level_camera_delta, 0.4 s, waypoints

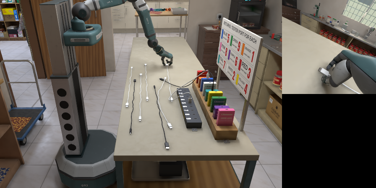R 196 625 1739, 1 95 32, 100 0 -5, 13, tips 14 27 124, 15 67 125, 7 43 75. Base. Camera 639, -1 45 89, 100 1 0

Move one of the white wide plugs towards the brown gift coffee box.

R500502500500500500491t501506500i500493500m500500500 B500500500
